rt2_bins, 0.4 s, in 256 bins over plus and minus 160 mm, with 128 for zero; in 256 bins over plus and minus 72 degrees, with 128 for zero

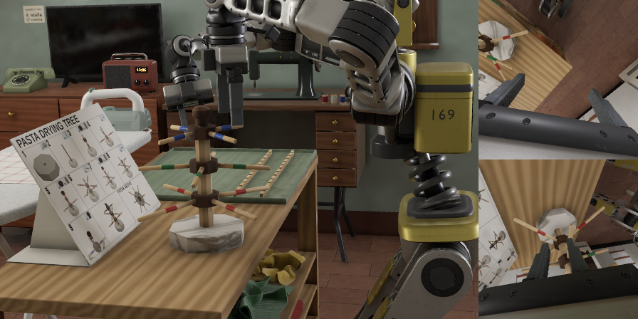R 483 -42 1010, -26 41 -88, -94 -30 14, 30. L 299 345 1135, 0 0 -100, -42 91 0, 110. Base. Camera -48 1684 1391, 24 -94 -24, -97 -23 -4

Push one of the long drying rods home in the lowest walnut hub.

0 166 139 95 136 104 162 186 128 128 128 128 128 128 0 128 128 128
